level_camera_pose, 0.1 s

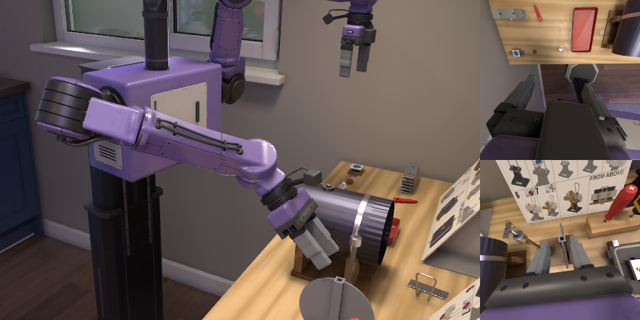R 171 492 772, 63 71 -31, -44 0 -90, 39. L 325 269 1370, 0 100 0, -62 0 -79, 94. Base. Camera 686, 1 37 93, 100 -3 0
R543623443563571469456500410039 L581567593500600500438500421094 B500500500

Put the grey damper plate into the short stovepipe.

R544624442563571469456500410039
